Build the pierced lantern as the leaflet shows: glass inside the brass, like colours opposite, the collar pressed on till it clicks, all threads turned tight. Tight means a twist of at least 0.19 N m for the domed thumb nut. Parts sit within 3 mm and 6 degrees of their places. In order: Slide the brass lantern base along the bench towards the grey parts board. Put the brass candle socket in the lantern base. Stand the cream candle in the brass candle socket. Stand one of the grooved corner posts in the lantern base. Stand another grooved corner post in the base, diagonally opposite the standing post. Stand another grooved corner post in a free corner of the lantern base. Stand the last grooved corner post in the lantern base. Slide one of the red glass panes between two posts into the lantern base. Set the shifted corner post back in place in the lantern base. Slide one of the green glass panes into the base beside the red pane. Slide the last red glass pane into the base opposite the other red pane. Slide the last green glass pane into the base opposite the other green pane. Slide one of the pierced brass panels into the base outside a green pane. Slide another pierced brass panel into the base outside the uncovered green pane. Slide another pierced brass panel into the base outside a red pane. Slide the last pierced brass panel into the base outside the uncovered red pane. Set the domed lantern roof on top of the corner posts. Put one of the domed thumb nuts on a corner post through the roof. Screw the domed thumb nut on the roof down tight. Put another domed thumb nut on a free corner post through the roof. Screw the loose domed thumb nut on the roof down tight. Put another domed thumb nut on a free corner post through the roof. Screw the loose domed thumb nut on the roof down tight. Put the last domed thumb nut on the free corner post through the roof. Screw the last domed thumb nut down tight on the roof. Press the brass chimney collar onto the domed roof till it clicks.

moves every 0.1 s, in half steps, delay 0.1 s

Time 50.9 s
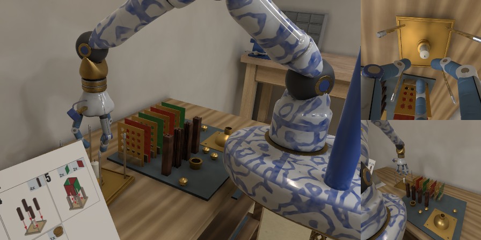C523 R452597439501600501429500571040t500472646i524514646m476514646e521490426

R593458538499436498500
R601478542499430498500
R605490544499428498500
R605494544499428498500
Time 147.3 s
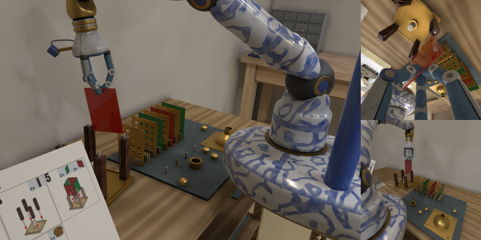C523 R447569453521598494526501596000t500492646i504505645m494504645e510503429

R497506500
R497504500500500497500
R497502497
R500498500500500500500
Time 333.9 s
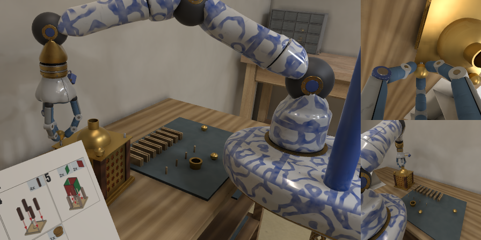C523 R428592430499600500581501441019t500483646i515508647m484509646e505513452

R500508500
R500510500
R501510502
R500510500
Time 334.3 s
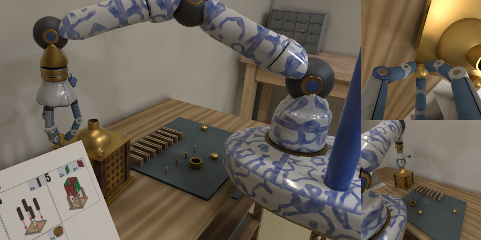C523 R428594430499600500581501441019t500483646i515508647m484509646e504513452

R500508500
R500508500
R500512500
R500500500
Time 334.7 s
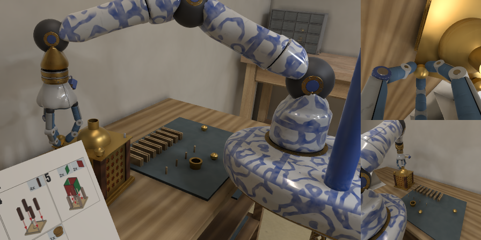C523 R428595430499600500581501441018t500483646i515508646m485509646e504514452

Rt500511495i484490490m516492492
hold
R500500500
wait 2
R500500500500532500500
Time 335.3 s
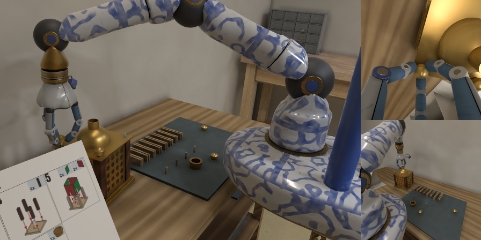C523 R428595430499600500581501441019t500483646i515508646m484509646e504514452

R500500500498568501500
R502500499498596501500
R502500499500614500500
R502500499500620500500i482492491m514491492
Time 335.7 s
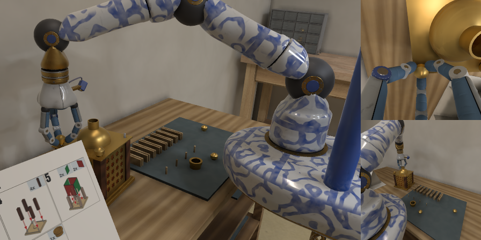C523 R428595430499600500539500408019t500483646i516507646m485510646e505512449

R502500499498622501500
R500500497498622501500
R500500497500622500500
R499500498500622500500
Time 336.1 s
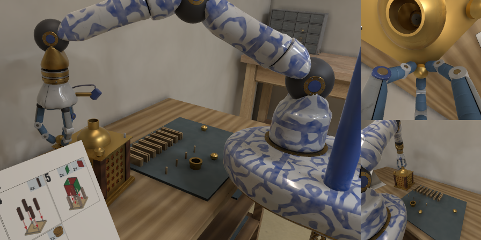C523 R428595430499600500453500412019t500483646i515508646m484509646e505510444

R499500498498620501500
R499500498498622501500
R499500498498622501500
R499500498500622500500
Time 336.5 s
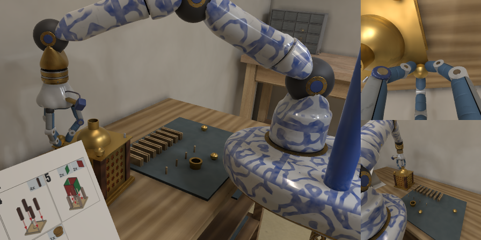C523 R428595430500600500402500482019t500483646i515508646m484509646e505509440

R499500498501622502500
R499500498500620503500
R499500498500620503500
R498500501498622501500
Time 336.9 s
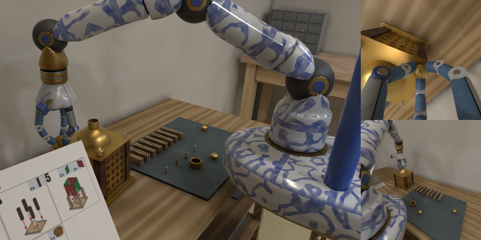C523 R428595429499600500424499565019t500483646i514508646m484509646e506509435

R498500501498622501500
R498500501500622500500
R500500500500622500500
R500500500500622500500
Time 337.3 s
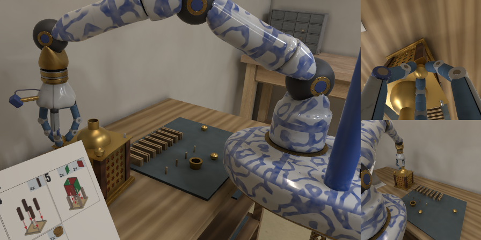C523 R427595430500600500504500600019t500483646i514508646m484509646e506510430

R500500500501622502500
R500500500501620502500
R500500500500612503500
R500500500498572501500
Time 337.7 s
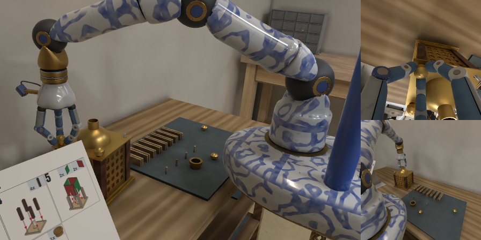C523 R427595430499600500580501560019t500483646i515508647m484509646e506511426

R500500500500528500500
hold
hold
R500500500500486500500t500509496i487493493m512493494
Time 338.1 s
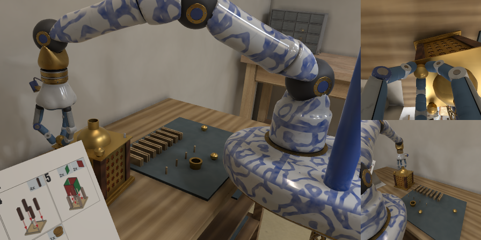C523 R427595430499600500591501541019t500483646i515508647m484509646e506511425

R500500500500466500500t500503499i496498498m504497498
R500500500500432500500t500499500i501500500m500501500
R500500500502398499500t500499500m499501500
R500500500502382499500t500498500i502500500m499502500
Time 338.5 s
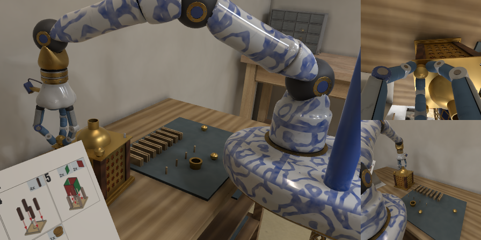C523 R427595430499600500577501564021t500482646i516510647m483509646e506510426

R500500500500378500500t500498500m499502500
R501498502499378498500t500498500i502501500m499502500
R501498502500380497500
R500500500502378499500t500498500i502501500m499500500
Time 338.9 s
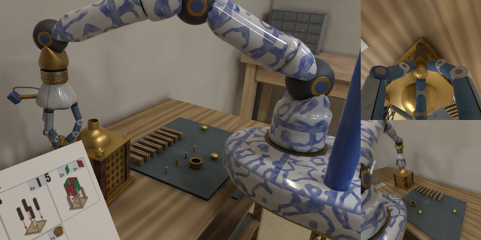C523 R428595430499600500488500599026t500479647i518510647m481512646e506510432

R500500500500378500500m500499500
R502498499499378498500
R500498500500380497500
R500500500502380499500
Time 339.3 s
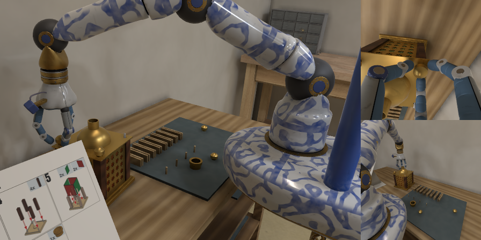C523 R428595430499600500422500562028t500478647i519511647m481511646e506509436

R500500500500378500500
R501498502500378500500
R501498502500378500500
R500500500502380499500
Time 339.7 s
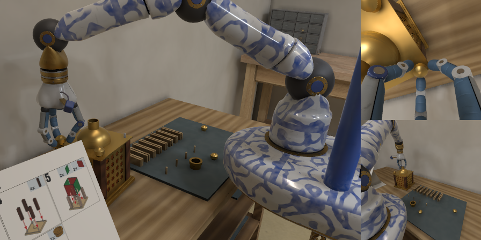C523 R428595430499600500406499467028t500478647i519511647m481511646e506509442

R502500499500380497500
R500500500500378497500
R500498500500378500500
R502498499500378500500
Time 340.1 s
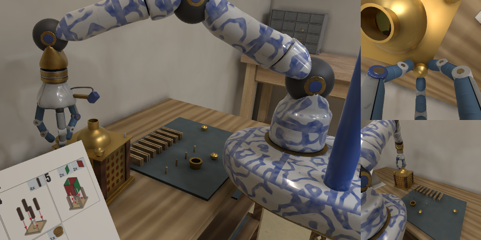C523 R428595430500600500467500406028t500478647i519511647m481511646e505511446

R500498500502380499500
R500500500502380499500
R500500500500378500500
R502498499500378500500
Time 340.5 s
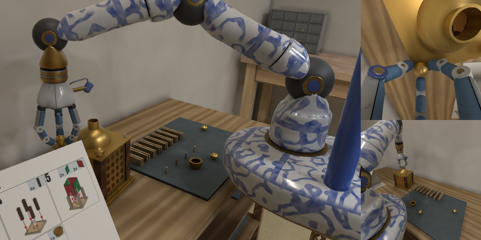C523 R428595430500600500553500415028t500478647i519511647m481511646e505513450

R500498500500386500500
R500500500500430500500
R500500500500474500500
hold
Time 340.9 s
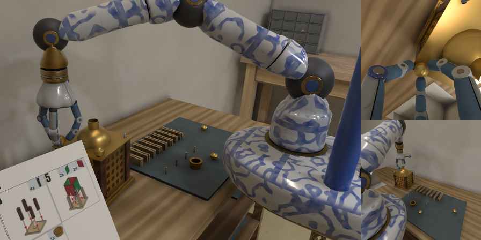C523 R428595430499600500594501465028t500478647i519511647m481511646e504514453

hold
R500500500500514500500t500503500i497498500m502499500
R500500500500532500500t500505500i495497500m504498500
R500498500500568500500t500505500i495497500m504498500
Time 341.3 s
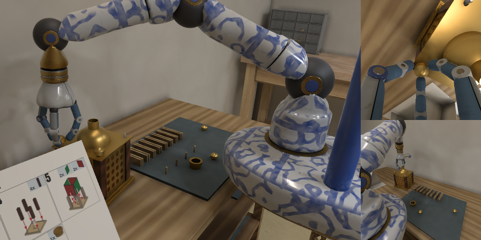C523 R428595430499600500592501462027t500478647i519511647m481511646e504514452

R500498500500602500500t500505500i499500499m504498500
R502500499500618500500t500503499i494498498m502499499
R502500499498622501500t500507496i488495494m508495495
R500500500498622501500t500512494i482491491m513492492
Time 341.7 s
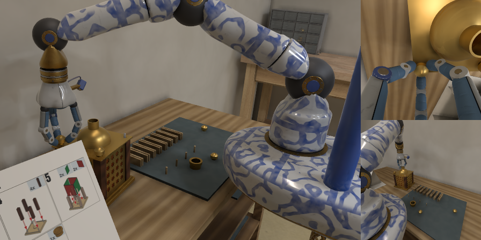C523 R428595430500600500540500408021t500482647i517509647m485509646e505512448

R500498500500622500500t500514493i482491490m515491492
R500498500500622500500
R502498499500622500500e502494486
R502498499500620503500
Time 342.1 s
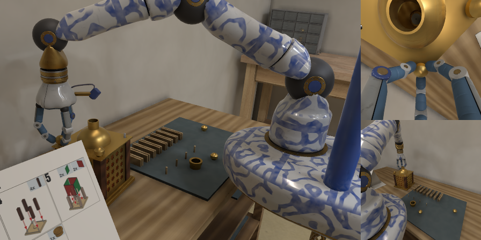C523 R428595430500600500453500412019t500482646i516508647m485508646e505510444

R500498500498622501500
R500498500500622500500
R499498498500622500500
R499498498500620503500
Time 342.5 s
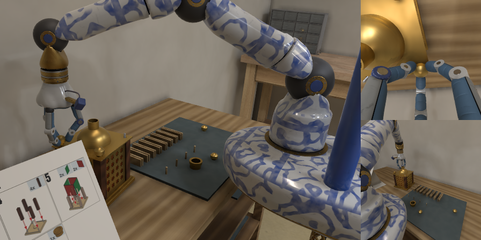C523 R428595430500600500404500471019t500483646i515508646m485508646e505510441

R500498500500620503500i484490492
R500496500498622501500
R499498498500622500500
R499498498500622500500
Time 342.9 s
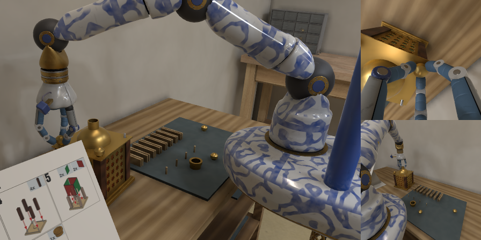C523 R428595430499600500424500566019t500482646i515508647m485508646e506509435

R499498498498622501500
R500498500500622503500
R500498500501620502500
R499498498500620500500
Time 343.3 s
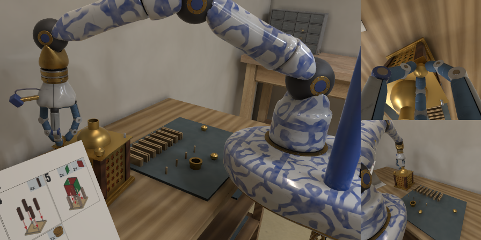C523 R428595430499600500504500600019t500483646i515508647m485509646e506509430

R499498498498622501500
R500498500500622503500i484489490m515490491
R500498500501614502500
R499498498500572500500
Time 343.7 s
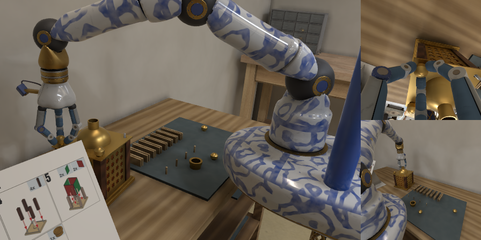C523 R428595430499600500580501560019t500483646i515508647m485509646e506510426

hold
R500496500500504500500
hold
hold
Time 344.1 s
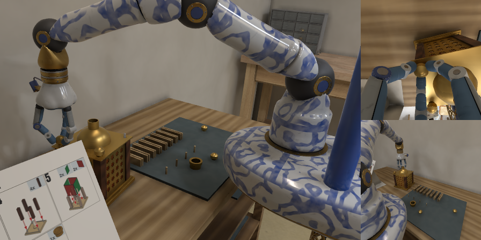C523 R428595430500600500591500541019t500483646i516508647m485509646e506511425

R500498500500484500500t500509496i487492493m511492494
R500498500500466500500t500503499i496497498m504497498
R500498500500430500500t500499500i501500500m500501500
R500498500500396500500t500499500m500501500
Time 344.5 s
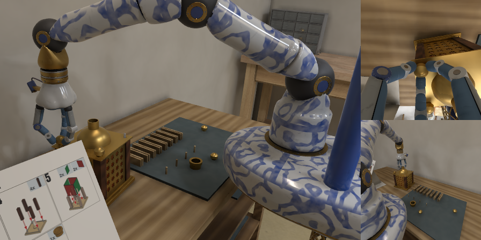C523 R428595430499600500583500556020t500482647i516509647m484509646e506510426

R500498500500380500500t500498500i502500500m499501500
R500500500500378500500t500498500m499501500
R500500503502380499500t500497499i503501499m498502499
R501500502500378497500
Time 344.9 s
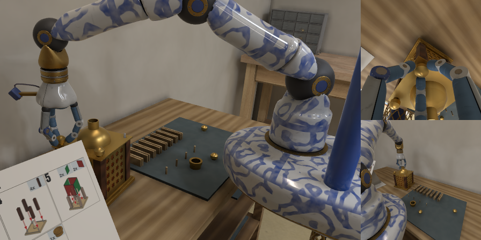C523 R428595429499600500511500599025t500480647i518510648m482510647e506509431

R500500500500378497500t500499500i502501500
R500500500500378500500i501501500
R500500500500380500500t500499501m500500501
R501498502502380499500
